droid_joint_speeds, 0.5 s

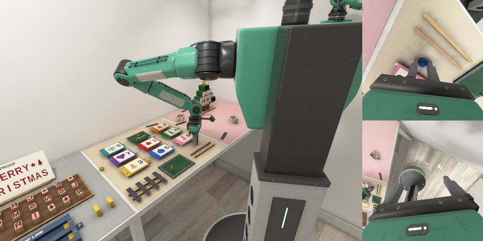R joints 129 58 -107 112 -66 98 -128, 492 -303 1244, 0 0 -100, 0 -100 0, 110. L joints 66 74 -120 133 44 -60 -22, 283 337 788, -1 1 -100, -100 9 1, 25. Torso joints 699. Base. Camera -631 201 1366, 88 20 -43, 20 -98 -6

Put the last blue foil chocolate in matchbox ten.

[0.00, 0.00, 0.00, 0.00, 0.00, 0.00, 0.00, 0.00, 0.13, 0.11, 0.09, 0.16, 0.18, -0.15, -0.09, 0.80, 0.000, 0.000, 0.000, 0.000]
